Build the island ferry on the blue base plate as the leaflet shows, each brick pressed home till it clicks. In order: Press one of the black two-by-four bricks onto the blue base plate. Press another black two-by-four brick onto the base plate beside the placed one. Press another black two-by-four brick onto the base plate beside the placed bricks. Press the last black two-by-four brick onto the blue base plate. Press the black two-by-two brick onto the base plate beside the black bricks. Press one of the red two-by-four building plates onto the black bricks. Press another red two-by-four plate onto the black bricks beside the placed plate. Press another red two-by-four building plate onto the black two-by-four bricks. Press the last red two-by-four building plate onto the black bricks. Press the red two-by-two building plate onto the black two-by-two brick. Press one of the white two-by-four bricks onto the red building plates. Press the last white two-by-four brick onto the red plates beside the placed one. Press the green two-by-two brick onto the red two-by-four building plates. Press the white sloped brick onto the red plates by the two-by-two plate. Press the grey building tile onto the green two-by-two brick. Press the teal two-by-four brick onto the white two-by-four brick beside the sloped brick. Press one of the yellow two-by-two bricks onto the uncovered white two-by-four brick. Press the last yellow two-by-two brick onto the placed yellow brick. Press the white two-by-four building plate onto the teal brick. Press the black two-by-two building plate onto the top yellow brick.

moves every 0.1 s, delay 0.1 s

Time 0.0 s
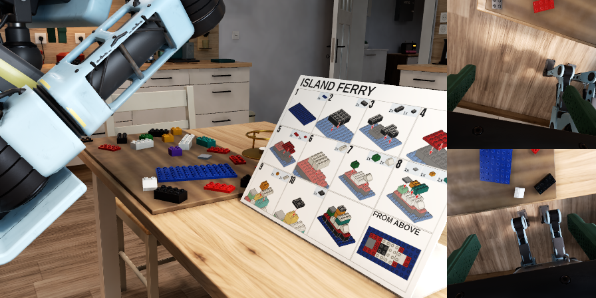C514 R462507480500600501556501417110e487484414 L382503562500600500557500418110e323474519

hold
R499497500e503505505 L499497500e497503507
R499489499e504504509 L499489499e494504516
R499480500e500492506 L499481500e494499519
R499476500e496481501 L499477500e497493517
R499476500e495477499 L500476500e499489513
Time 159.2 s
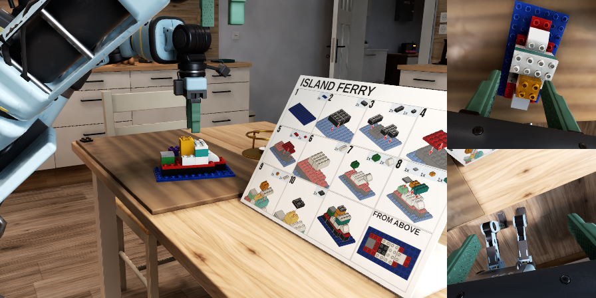C514 R500494415500600501536501407110e493476347 L477553515501600500527500404046e413504565

L452503544500493501500e438511524
L451505544500493501500
L451506544500493501500
L452506544500493501500
L452506544500493501500
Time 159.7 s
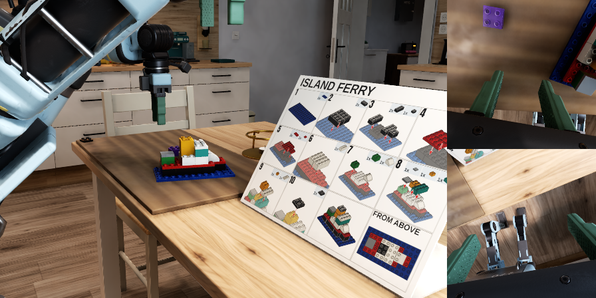C514 R500494415500600501536501407110e493476347 L451555538500600500540500408046e378513572

L452507544501493500500
L451508544501493500500
L451508544500493501500
L453508544500493501500e449520481
L452508544500493500500
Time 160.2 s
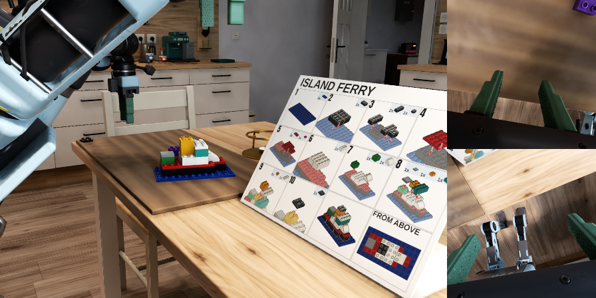C514 R500494415500600501536501407110e493476347 L425559561500600500551500414046e347524565

L452508544500493500500
L452509545501493501500e461503478
Re500499501 L453511544501493501500e466493478
L454512542501493500500
L459514537501493500500
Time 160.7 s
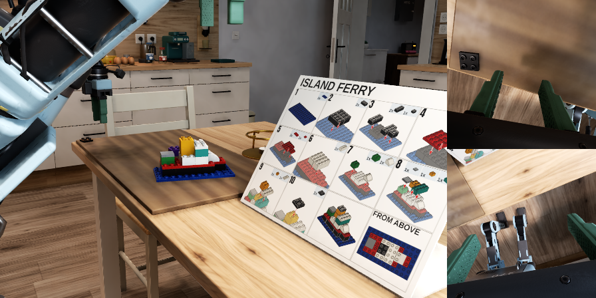C514 R500494415500600501536500407110e493476347 L398564584500600500562500422046e327526553

L469516529500495500500
L482518518500497501500
L492517509501498501500
L498511503501498500500
Le499504499
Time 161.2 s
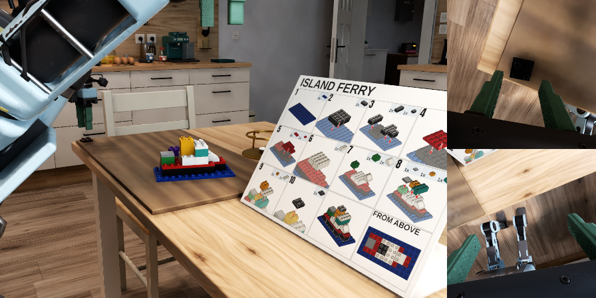C514 R500494415500600501536500407110e493476347 L386572595500600500568500426046e323525549

hold
hold
L501512499
L502523498
L501521499500501500500
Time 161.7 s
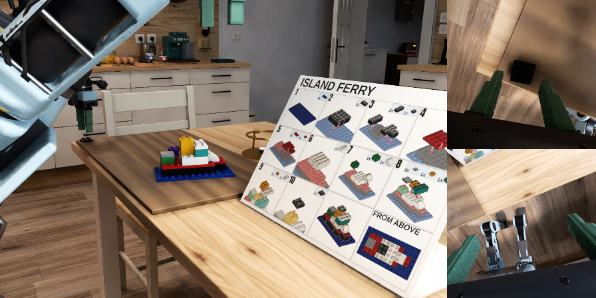C514 R500494415500600501536500407110e493476347 L386576594500600500568500427046e323526549

L500513500
L500506500500500500500
L500502500
hold
hold
L500500500500500500473
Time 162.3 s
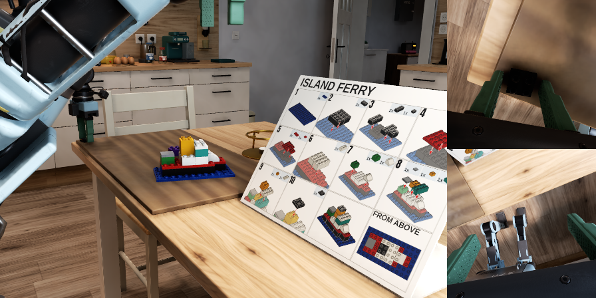C514 R500494415500600501536500407110e493476347 L386581594500600500568500426046e323526549

hold
hold
hold
L504496496
L511489489500501500500e502502502
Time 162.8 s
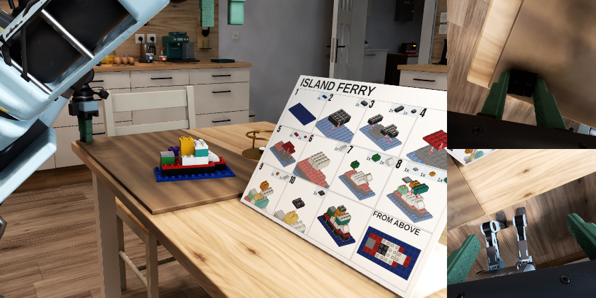C514 R500494415500600501536500407110e493476347 L386581594500600500568500426031e323526549

L522485478500503500500e507503506
L533483468500504500500
L540484460499505500500
L543485456499507500500
L544485455500507500500e532497522
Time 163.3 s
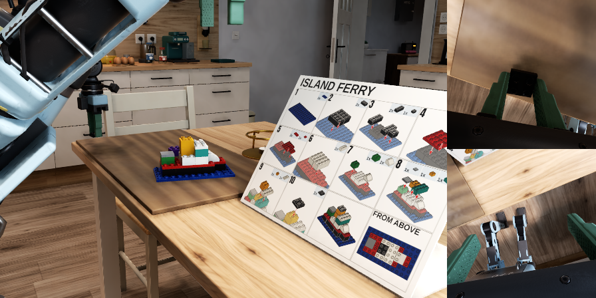C514 R500494415500600501536500407110e493476347 L402573579500600500563500422031e330525556

L545484455499507500500e538498524
L544484455499508500500
L545485455500508500500
L545486455500508500500
L545486455499507500500
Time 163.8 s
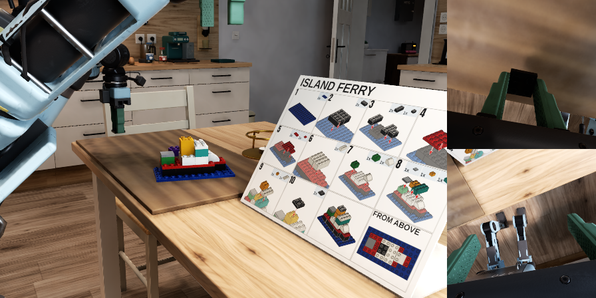C514 R500494415500600501536500407110e493476347 L427565555500600501551501414031e355521569

L544486455499507500500
L545486455499508499500e567486507
L546486455500508499500e568484501
Re499499499 L546487455500507499500e568483494
L544488455499507500500e567485487
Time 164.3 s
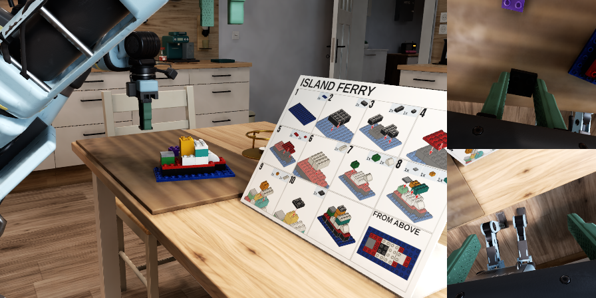C514 R500494415501600501536500407110e493476347 L452557532500600501539501408031e391513572

L545488454499508500500e565486482
L542490457500507499500
L536493464500506499500
L526499474500505499500
L516507484
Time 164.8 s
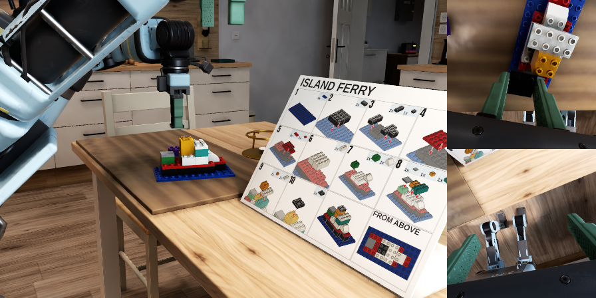C514 R500494415500600501536500407110e492476347 L474552510500600500527500404031e419508563

L508509492500502500500
hold
hold
L500500500
hold
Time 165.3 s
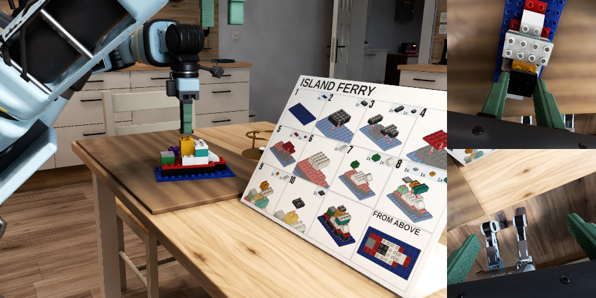C514 R500494415500600501536500407110e492476347 L477555507500600500524500403031e422509561

L501502500
L501505500499499499500
L501508500
L500508500500500500500
L500506500
hold
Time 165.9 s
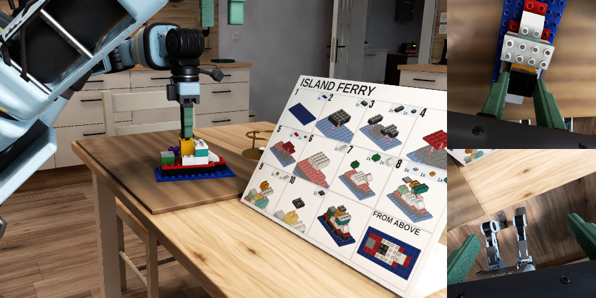C514 R500494415500600501536500407110e492476347 L477558507500600500525500403031e422511562

hold
L499501499
L497502499
L498505500
L499509500
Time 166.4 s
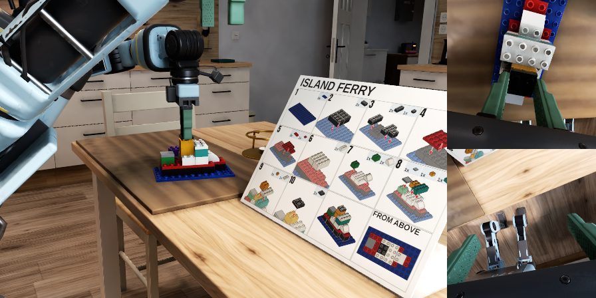C514 R500494415500600501536500407110e492476347 L477558507501600500525500403031e422511562

L499512501
L499514501e499503501
L499514501
hold
hold
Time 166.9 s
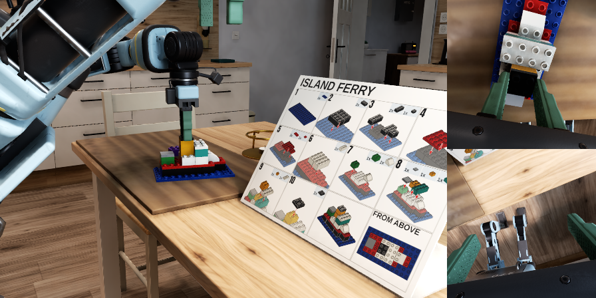C514 R500494414501600501536500407110e492476347 L477559507502600500525500403031e422511562

L499508500
L499503500500500501513
L499501500
hold
hold
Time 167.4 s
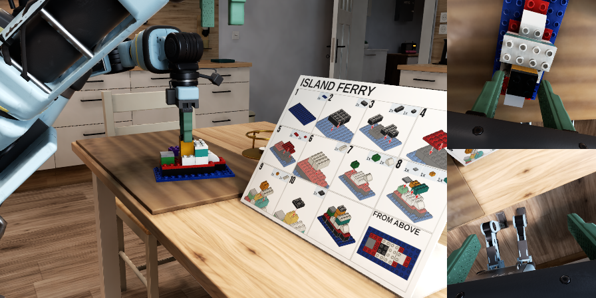C514 R500494415500600501536500407110e492476347 L477559507501600500525500403044e422511562

L500498500
L497490499
L491480499500500500540
L482470498500500500540
L474464496500500500540
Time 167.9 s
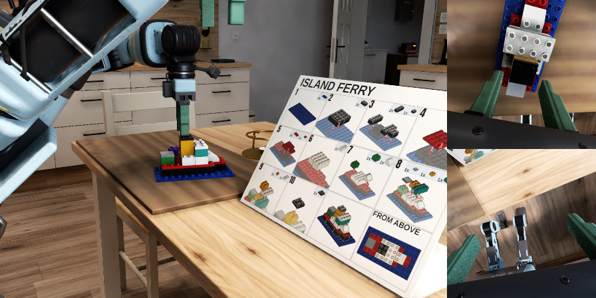C514 R500494415500600501536500407110e492476347 L473552506501600500525500403060e420508562

L468461495500500500540e483478504
L467462495500500501535
L469467495
L473476496
L482491498
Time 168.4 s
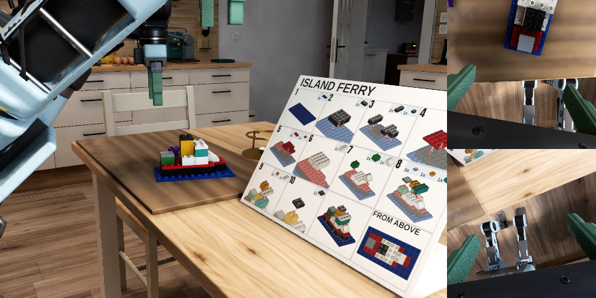C514 R500494415500600501536500407110e492476347 L457534504501600500525500403110e412499564

L491505499
hold
L500503500
hold
hold
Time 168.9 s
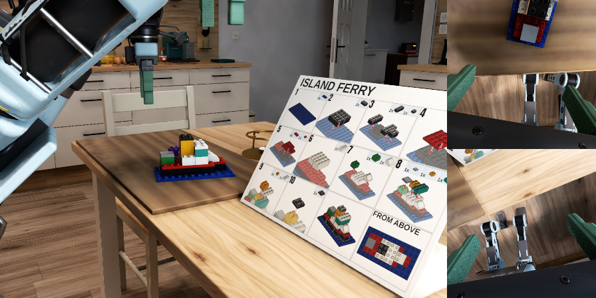C514 R500494415500600501536500407110e492476347 L455535503500600500525500403110e411499564

hold
hold
hold
hold
hold
